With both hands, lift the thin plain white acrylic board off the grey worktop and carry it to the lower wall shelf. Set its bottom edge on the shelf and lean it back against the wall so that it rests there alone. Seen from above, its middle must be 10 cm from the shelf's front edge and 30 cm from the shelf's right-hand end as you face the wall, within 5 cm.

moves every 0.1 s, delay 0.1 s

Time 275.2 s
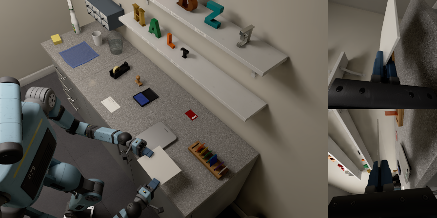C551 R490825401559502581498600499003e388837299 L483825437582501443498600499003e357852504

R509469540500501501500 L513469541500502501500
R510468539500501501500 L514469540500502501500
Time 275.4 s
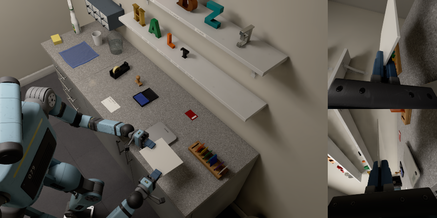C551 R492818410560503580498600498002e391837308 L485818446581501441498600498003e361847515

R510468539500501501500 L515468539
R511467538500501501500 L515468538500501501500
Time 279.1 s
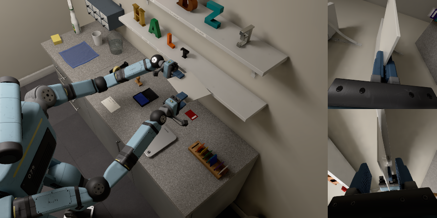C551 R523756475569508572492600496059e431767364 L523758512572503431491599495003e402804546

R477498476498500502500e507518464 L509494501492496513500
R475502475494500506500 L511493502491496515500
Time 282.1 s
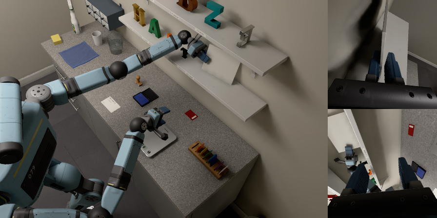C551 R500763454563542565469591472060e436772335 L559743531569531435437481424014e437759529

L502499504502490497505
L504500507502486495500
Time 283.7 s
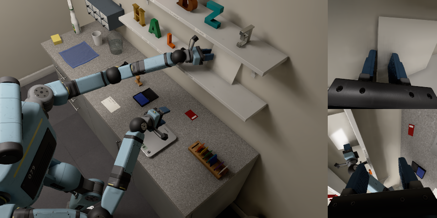C551 R500763454563542565469591472060e436772335 L563741540598507520520500402028e426777538

L494501501500498499503e488465521
L496502500e491477513
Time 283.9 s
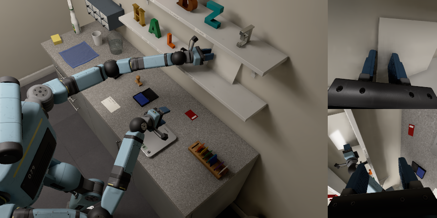C551 R500763454564542565469591472060e436772335 L563740540597505524524501403028e424769543

L499502501499500501500
hold
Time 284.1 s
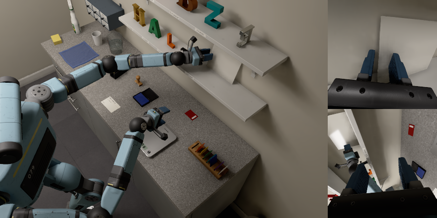C551 R500763454564542565469591472060e436772335 L562741540597504525525501403031e422763546

hold
hold
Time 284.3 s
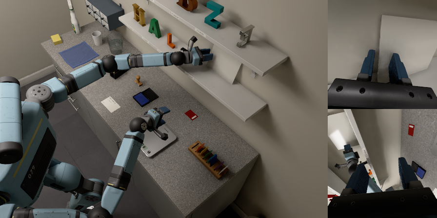C551 R500763454563542565469591472060e436772335 L562741540597505524525500403031e422763546

hold
hold
hold
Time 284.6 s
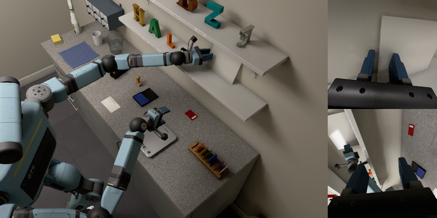C551 R500763454563542565469591472060e436772335 L562741540597506524524500403031e422763546

hold
L494500499
L487499497
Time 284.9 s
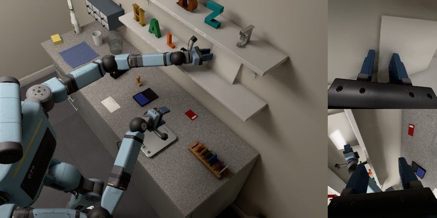C551 R500763454563542565469591472060e436772335 L562741540597506524524500403031e422763546

L475498493500500501500e481498517
L465496488500500502525e474495522
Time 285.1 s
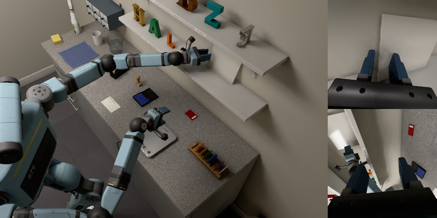C551 R500763454563542565469591472060e436772335 L558741539597506524524500403031e420763548

L460494483499500504500e474493521
L460494479498500507500
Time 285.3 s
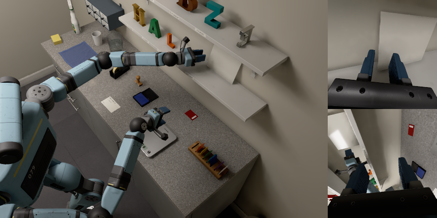C551 R500763454563542565469591472060e436772335 L550740536597508525525500403031e414762553

L462494477498500509500
L464494476497500509500
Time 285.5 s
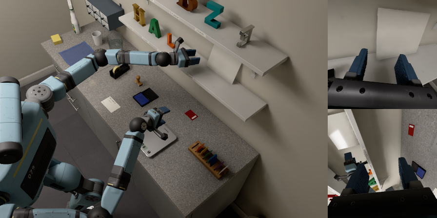C551 R500763454564542565469591472060e436772335 L541738532596514524525500403056e409760557

L468494477498500506500
L474495480499500504500
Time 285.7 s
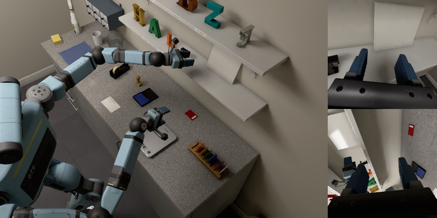C551 R500763454563542565469591472060e436772335 L533737526595520524525500403056e406759560

L482497485
L489498491
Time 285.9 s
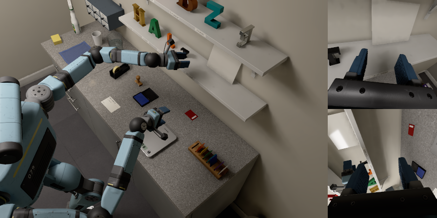C551 R500763454563542565469591472060e436772335 L529736523595522524525500403056e404758561

L495499496
L499499499
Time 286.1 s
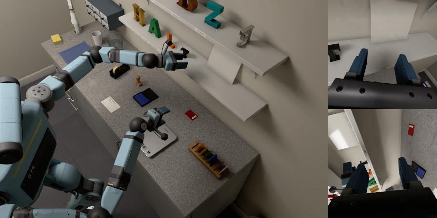C551 R500763454563542565469591472060e436772335 L526736521594522524525500403056e403758562

hold
hold
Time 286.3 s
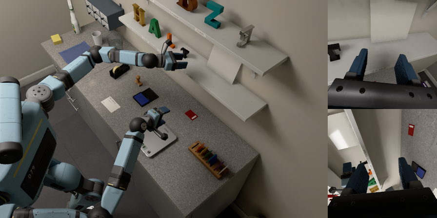C551 R500763454564542565469591472060e436772335 L525736521594522524525500403056e403758562

hold
hold
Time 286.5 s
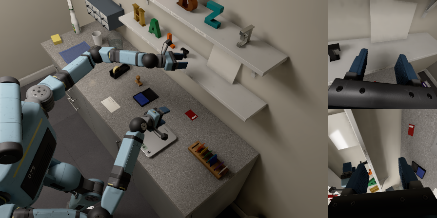C551 R500763454564542565469591472060e436772335 L526736521594522524525500403056e403758561

hold
hold
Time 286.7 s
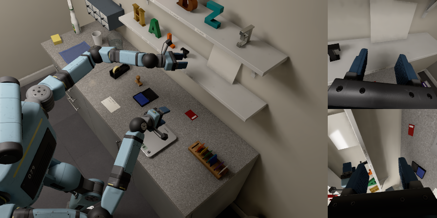C551 R500763454564542565469591472060e436772335 L526736521594522524525500403056e403758561

hold
hold
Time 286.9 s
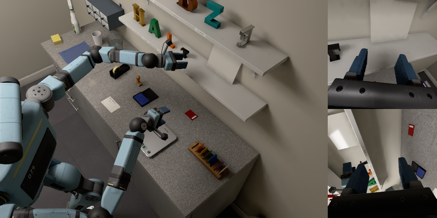C551 R500763454564542565469591472060e436772335 L526736521594522524525500403056e403758561

done
